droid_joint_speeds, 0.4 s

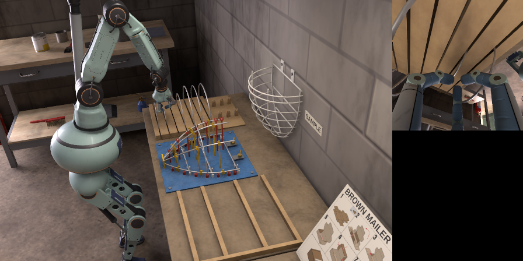R joints -7 15 137 47 26 142, 306 124 895, 0 34 -94, -100 -1 0, 15, tips 0 -16 133, 13 7 133, -14 8 132. Torso joints 268. Base. Camera 180 -1699 1871, 13 84 -53, 98 -20 -7

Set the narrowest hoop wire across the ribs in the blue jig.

[-0.03, 0.16, -0.01, 0.27, -0.08, -0.24, 0.90, 0.000, 0.000, 0.000, 0.000, 0.000, 0.000, 0.000, 0.000, 0.000, 0.000, 0.000, 0.000, 0.000]
